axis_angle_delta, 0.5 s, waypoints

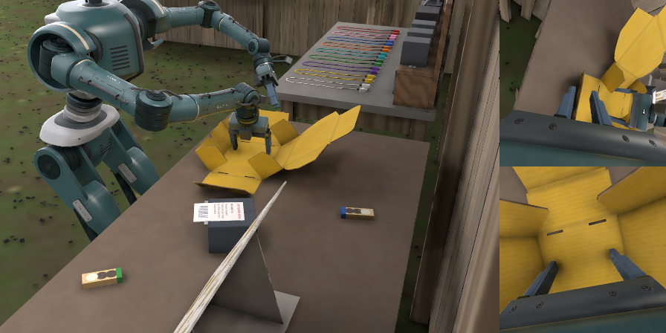R 492 49 17, -1 35 -94, 100 2 0, 96. L 505 260 89, 45 -50 -74, 1 -82 57, 28. Base. Camera 950 -1371 747, -27 84 -47, 95 32 1

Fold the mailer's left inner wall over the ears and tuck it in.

right position: 0.0 -0.1 -1.4; rotation: -0.99 -0.05 -0.09 0.5
left position: -0.1 -3.0 -5.2; rotation: -1.00 0.04 -0.03 1.0; gripper: 0.0
base: 0.0 0.0 0.0
